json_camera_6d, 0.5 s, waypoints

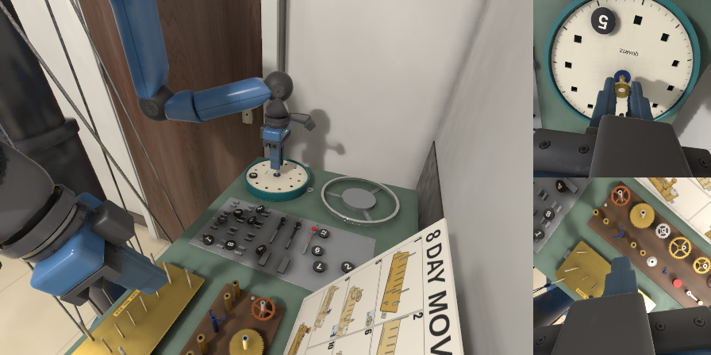R -142 127 331, 43 62 66, 43 50 -75, 0. L 31 -43 795, 1 83 56, 38 -52 76, 17. Base. Camera 477, -2 -83 -56
{"right": {"position": [-0.142, 0.127, 0.331], "rotation": [0.798, -0.600, 0.054, 0.427, 0.500, -0.754], "gripper": 0.000}, "left": {"position": [0.031, -0.043, 0.795], "rotation": [-0.924, -0.210, 0.319, 0.382, -0.523, 0.762], "gripper": 0.017}, "base": [0.000, 0.000, 0.000]}

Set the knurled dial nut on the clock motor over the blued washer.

{"right": {"position": [-0.142, 0.127, 0.331], "rotation": [0.798, -0.600, 0.054, 0.427, 0.500, -0.754], "gripper": 0.000}, "left": {"position": [0.030, -0.023, 0.809], "rotation": [-0.924, -0.209, 0.321, 0.383, -0.523, 0.762], "gripper": 0.000}, "base": [0.000, 0.000, 0.000]}
